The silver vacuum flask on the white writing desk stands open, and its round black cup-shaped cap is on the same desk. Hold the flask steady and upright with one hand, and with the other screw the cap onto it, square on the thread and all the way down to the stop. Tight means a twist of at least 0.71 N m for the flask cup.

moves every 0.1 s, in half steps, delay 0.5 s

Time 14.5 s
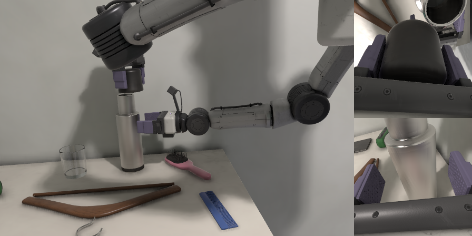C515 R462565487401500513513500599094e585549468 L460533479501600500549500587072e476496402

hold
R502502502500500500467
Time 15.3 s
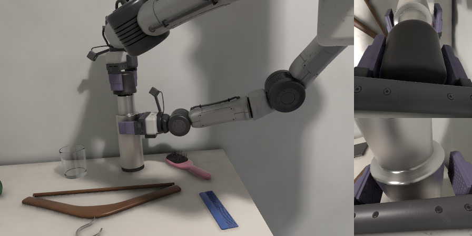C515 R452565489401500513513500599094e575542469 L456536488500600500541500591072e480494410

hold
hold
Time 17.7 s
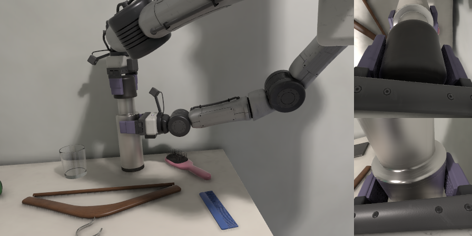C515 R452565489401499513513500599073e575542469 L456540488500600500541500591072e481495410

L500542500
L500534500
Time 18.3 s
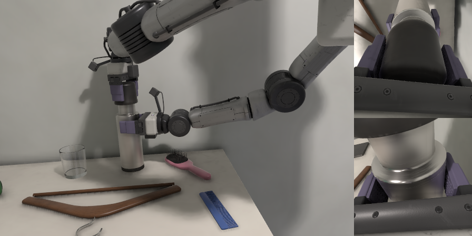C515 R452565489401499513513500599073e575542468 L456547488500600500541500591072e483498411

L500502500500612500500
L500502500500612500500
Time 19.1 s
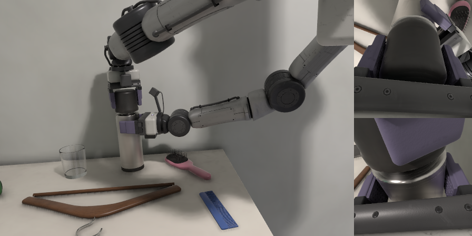C515 R452565489401499513513500599073e575542468 L456551488500600500599500514072e483497411

L502504500500612500500
L502504500500612500500
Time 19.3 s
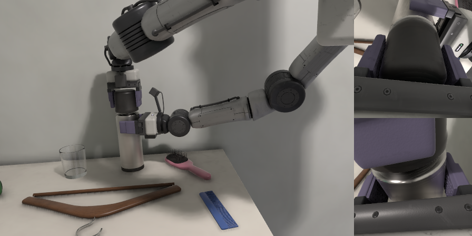C515 R452565489401499513513500599073e575542468 L456551488500600500596500473072e483497411

L502504500500612500500
L502504500500612500500
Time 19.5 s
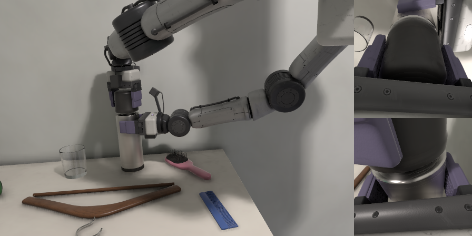C515 R452565489401499513513500599073e575542468 L456551488500600500578500438072e482496411

L502504500500612500500
L502504500500612500500e498492500
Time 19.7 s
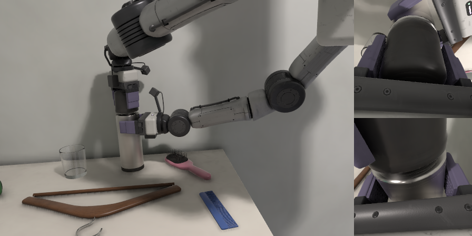C515 R452565489401499513513500599073e575542468 L456551488500600500548500412072e482495411

L502504500500604500515
L500504500500566500500
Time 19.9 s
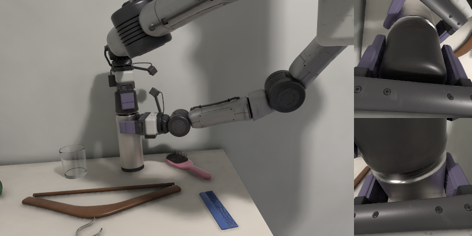C515 R452565489401499513513500599073e575542468 L456551488500600500510500400072e482495411

L502504500500526500500
hold
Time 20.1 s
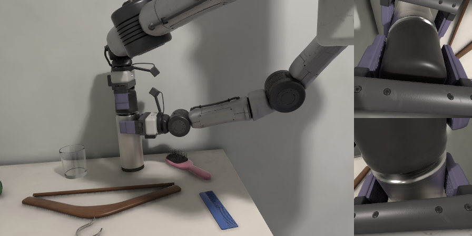C515 R452565489401499513513500599073e575542468 L456551488500600500470500405072e482495411

hold
L500498500
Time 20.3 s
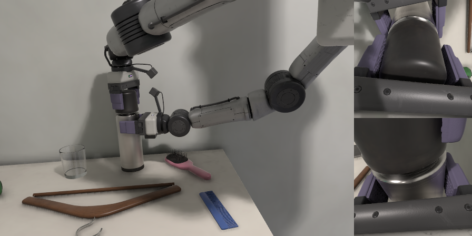C515 R452565489401499513513500599073e575542468 L456551488500600500429500429072e481493412

L500498500500494500500
L500500500500458500500
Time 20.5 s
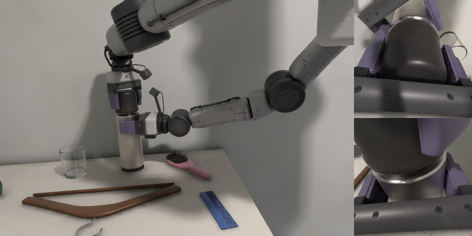C515 R452565489401499513513500599073e575542468 L456551488500600500422500438074e482494412

L500500500500418500500
L500500500500398500500
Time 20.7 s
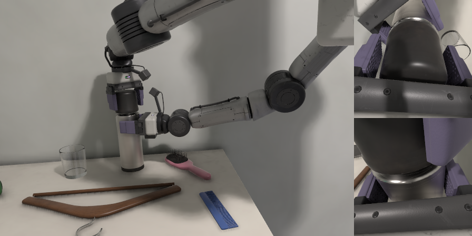C515 R452565489401499513513500599073e575542468 L456552488500600500421500438087e482494412

L500500500500396500500
L500500500500394500500e500502498
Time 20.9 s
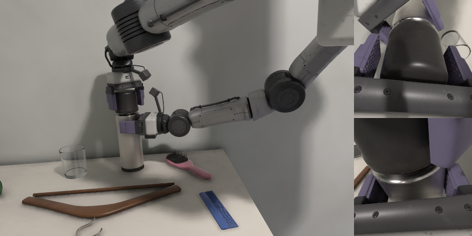C515 R452565489401499513513500599073e575542468 L456551488500600500422500438087e482494412

L500500500500394500500
L500498500500394500500
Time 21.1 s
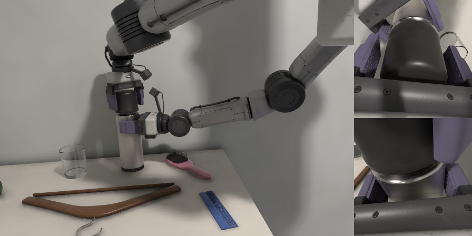C515 R452565489401499513513500599073e575542468 L456551488500600500443500418087e482494412

L500500500500394500500
L500500500500394500500e500502500
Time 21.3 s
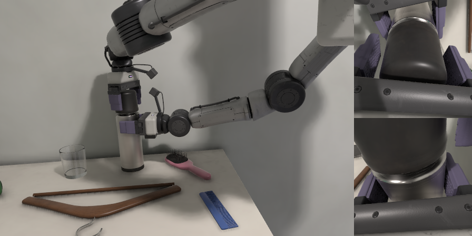C515 R452565489401499513513500599073e575542468 L456551488500600500468500405087e482495411

L502500500500394500500
L500498500500394500500
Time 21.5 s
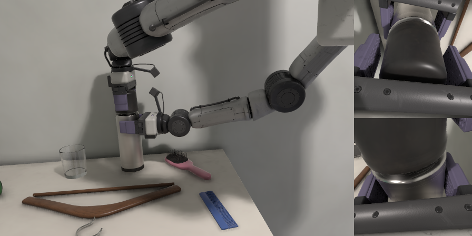C515 R452565489401499513513500599073e575542468 L456551488500600500506500400087e482495411

L500500498500394500500
L500500500500396500500
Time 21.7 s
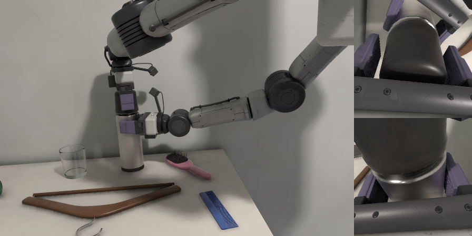C515 R452565489401499513513500599073e575542468 L456551488500600500543500410087e482496411

L500500500500394500500
L502500500500394498500e500500502
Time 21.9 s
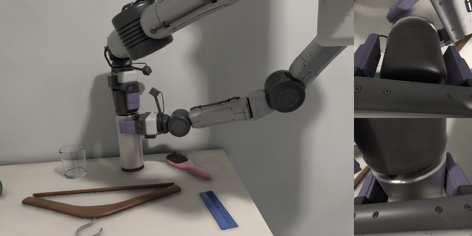C515 R452565489401499513513500599073e575542468 L456551488500600500580500439087e482496411

L500500500500394500500
L498500500500396500500
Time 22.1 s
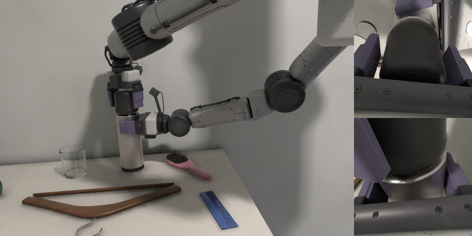C515 R452565489401499513513500599073e575542468 L456551488500600500593500464087e482497411

L502500500500402500500
L502500500500436500500
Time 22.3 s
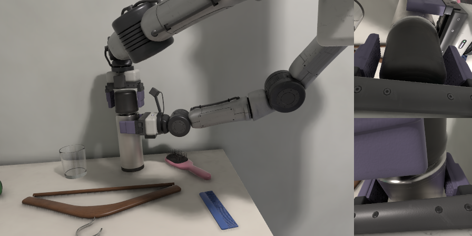C515 R452565489401499513513500599073e575542468 L456551488500600500600500502087e483498411

L500500500
hold
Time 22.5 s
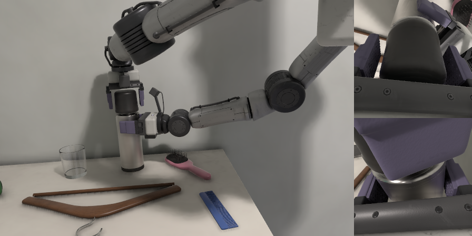C515 R452565489401499513513500599073e575542468 L456551488500600500592500539087e483498411

L500500500500500500473
hold
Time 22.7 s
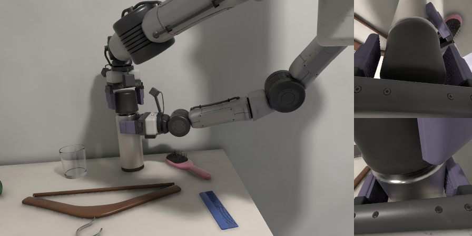C515 R452565489401499513513500599073e575542468 L456551488500600500571500570087e483499411

hold
hold
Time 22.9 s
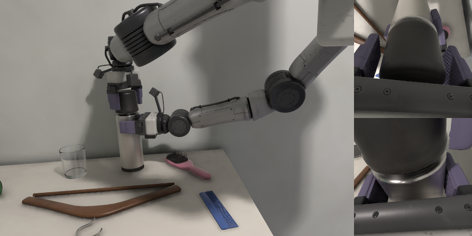C515 R452565489401499513513500599073e575542468 L456551488500600500557500582087e483499411

hold
hold
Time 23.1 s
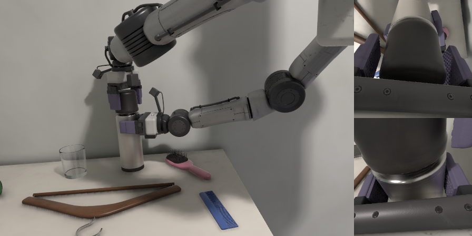C515 R452565489401499513513500599073e575542468 L456551488500600500557500582087e483499411

L500500500500508500500
L500500500500544500500
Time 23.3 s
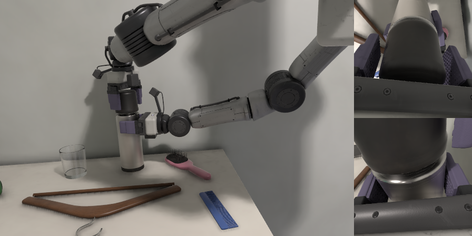C515 R452565489401499513513500599073e575542468 L456551488500600500556500583084e483499411

L500500500500584500500
L500502500500604500500
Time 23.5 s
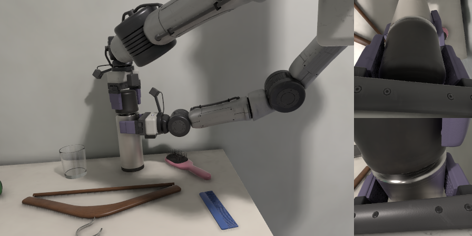C515 R452565489401499513513500599073e575542468 L456551488500600500556500583073e483499411

L500502500500608500500
L500502500500608500500e496488500
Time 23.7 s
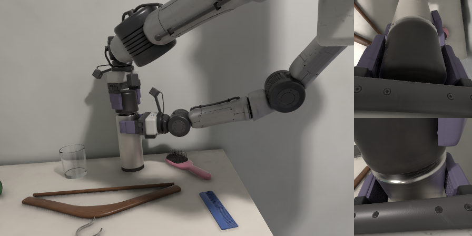C515 R452565489401499513513500599073e575542468 L456551488500600500557500582073e483499411

L502502500500608500500
L500502500500608500500
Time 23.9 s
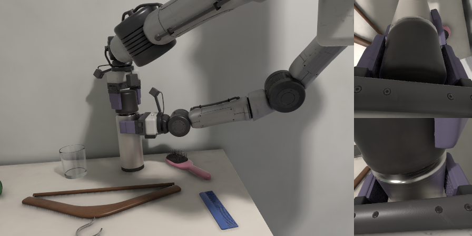C515 R452565489401499513513500599073e575542468 L456551488500600500572500569073e483499411

L502502500500610500500
L500502500500610500500
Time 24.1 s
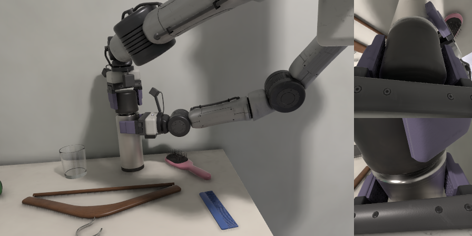C515 R452565489401499513513500599073e575542468 L456551488500600500593500537073e483498411

L502502500500606502500
L500504500500586502500
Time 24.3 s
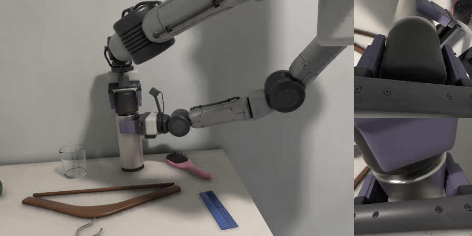C515 R452565489401499513513500599073e575542468 L456551488500600500600500499073e483497411

L500504500500564500500
L500504500500554500500
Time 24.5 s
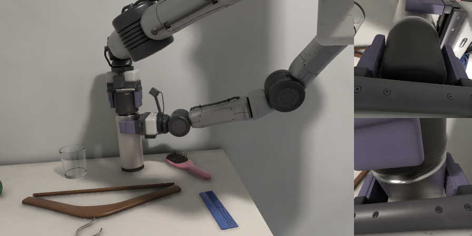C515 R452565489401499513513500599073e575542468 L456551488500600500588500452073e482496411

L502506500500552502500
L502506500500550502500e496494498
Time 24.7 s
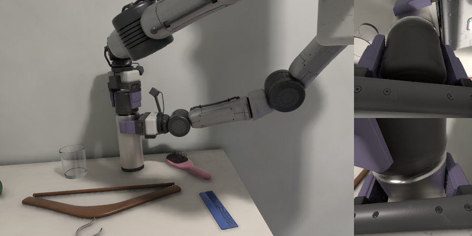C515 R452565489401499513513500599073e575542468 L456551488500600500570500428073e482496411

L502506500500552502500
L502506500500554500500
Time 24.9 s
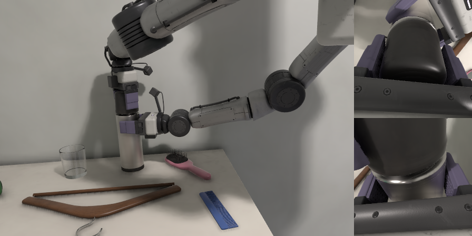C515 R452565489401499513513500599073e575542468 L456551488501600500546500411073e482496412

L502506500500554500500
L502506498500544500500
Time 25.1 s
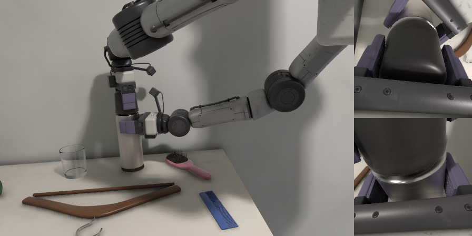C515 R452565489401499513513500599073e575542468 L456551488501600500529500404073e482496412

L504506498500530502500
L502506496500522502500
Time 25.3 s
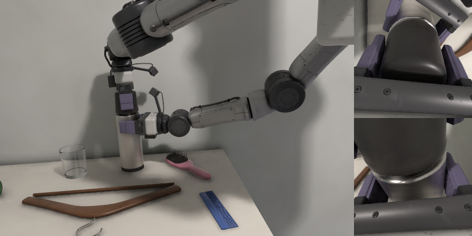C515 R452565489401499515515500599073e575543467 L456551488500600500513500401073e482495412

L500506496500520500500
L500506496500518500500
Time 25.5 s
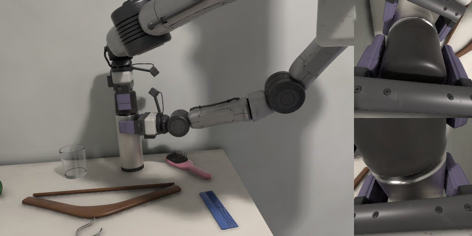C515 R452565489401499515515500599074e575543467 L455551488500600500495500400073e482495412

L500506498500520502500
L500506498500536502500
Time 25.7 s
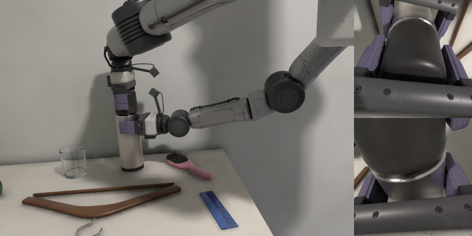C515 R452565489401499514514500599073e575543468 L456551488500600500482500402073e482494412

L500506498500548502500
L498506498500542502500
